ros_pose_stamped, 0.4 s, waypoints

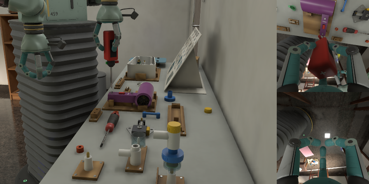R 404 -281 149, 0 0 -100, 15 -99 0, 13, tips 0 -15 133, 13 7 132, -13 8 133. L 477 -28 236, 0 0 -100, 98 -21 0, 41, tips 0 27 145, 26 -14 146, -26 -14 146. Base. Camera 1286 -687 396, -67 67 -31, 70 71 1
right_pose: {position: {x: 0.4038, y: -0.2815, z: 0.1488}, orientation: {x: -0.997, y: -0.078, z: 0.000, w: 0.001}}
right_gripper: {position: 0.0134}
right_thumb: {thumb_x: 0.0000, thumb_y: -0.0147, thumb_z: 0.1326}
right_index: {index_x: 0.0126, index_y: 0.0071, index_z: 0.1321}
right_middle: {middle_x: -0.0127, middle_y: 0.0078, middle_z: 0.1327}
left_pose: {position: {x: 0.4767, y: -0.0277, z: 0.2359}, orientation: {x: 0.777, y: 0.630, z: 0.003, w: 0.001}}
left_gripper: {position: 0.0410}
left_thumb: {thumb_x: 0.0000, thumb_y: 0.0266, thumb_z: 0.1449}
left_index: {index_x: 0.0257, index_y: -0.0142, index_z: 0.1459}
left_middle: {middle_x: -0.0257, middle_y: -0.0144, middle_z: 0.1459}
base: {forward: 0.0000, left: 0.0000, turn_left: 0.000}

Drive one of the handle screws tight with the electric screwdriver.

right_pose: {position: {x: 0.4037, y: -0.2817, z: 0.1488}, orientation: {x: -0.997, y: -0.078, z: 0.000, w: 0.001}}
right_gripper: {position: 0.0132}
right_thumb: {thumb_x: 0.0000, thumb_y: -0.0141, thumb_z: 0.1325}
right_index: {index_x: 0.0125, index_y: 0.0071, index_z: 0.1321}
right_middle: {middle_x: -0.0127, middle_y: 0.0079, middle_z: 0.1327}
left_pose: {position: {x: 0.4757, y: -0.0281, z: 0.2320}, orientation: {x: 0.778, y: 0.628, z: 0.003, w: 0.000}}
left_gripper: {position: 0.0263}
left_thumb: {thumb_x: 0.0000, thumb_y: 0.0116, thumb_z: 0.1382}
left_index: {index_x: -0.0052, index_y: -0.0022, index_z: 0.1289}
left_middle: {middle_x: 0.0053, middle_y: -0.0024, middle_z: 0.1289}
base: {forward: 0.0000, left: 0.0001, turn_left: 0.000}
